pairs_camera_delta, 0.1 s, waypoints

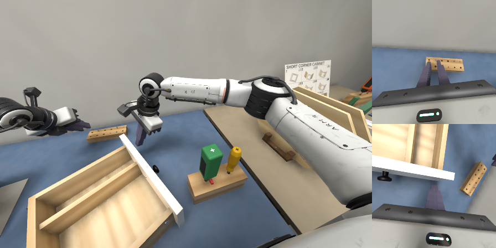R -192 75 509, -37 72 59, -66 -65 37, 0. L -454 13 551, -11 15 98, 90 -41 16, 19. Base. Camera 471, 0 -77 -64

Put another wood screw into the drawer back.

R: position x=+0 y=+1 z=+0 rotation rx=-0.5 ry=-0.6 rz=+0.0 grip=+1 | L: position x=+4 y=-7 z=+46 rotation rx=+0.8 ry=-3.2 rz=+13.8
